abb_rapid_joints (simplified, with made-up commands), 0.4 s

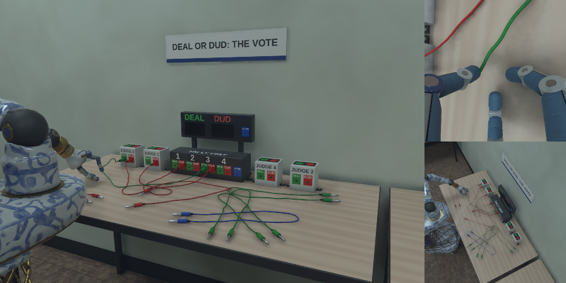R joints -86 72 -56 107 38 16 -127, 522 225 31, 59 -32 -74, -65 35 -67, 35, tips 0 -29 147, 21 11 147, -20 11 147. Torso joints 505. Base. Camera -569 -875 489, 88 43 -21, 44 -90 -2
MoveAbsJ [-86.4,72.3,-55.8,107.1,38.4,16.2,-126.8], v10, fine, tool0;
g_MoveTo 34.6;
Set_thumb [0.0,-29.3,146.7];
Set_index [20.6,11.5,146.9];
Set_middle [-20.0,11.5,146.5];
Set_torso [505.2];
Set_base [0.0,0.0,0.0];

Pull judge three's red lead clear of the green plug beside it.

MoveAbsJ [-89.3,70.6,-59.6,108.2,34.6,14.7,-127.3], v150, fine, tool0;
g_MoveTo 27.6;
Set_thumb [0.0,-23.8,146.7];
Set_index [18.7,11.0,146.7];
Set_middle [-18.0,10.5,146.5];
Set_base [0.1,0.0,0.0];
